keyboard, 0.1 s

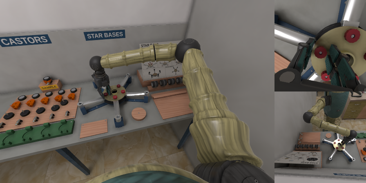R -227 533 581, 0 100 0, 77 0 64, 40. Base. Head -24 42. Camera 625, 0 66 75, 100 0 0

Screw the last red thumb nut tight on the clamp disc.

> f1 s1 x23
